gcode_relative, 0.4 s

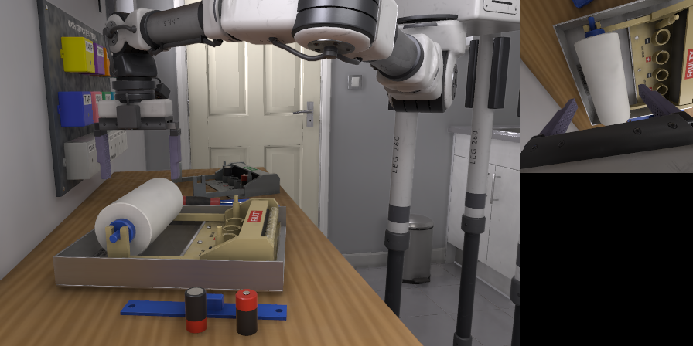R 713 -166 147, -1 0 -100, -85 52 0, 110. Base. Camera 861 564 278, -45 -87 -19, -89 46 -1

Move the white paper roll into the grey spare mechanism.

G91 G1 X-2.2 Y-1.0 Z-45.2 A0.0 B0.0 C0.0 S101.0
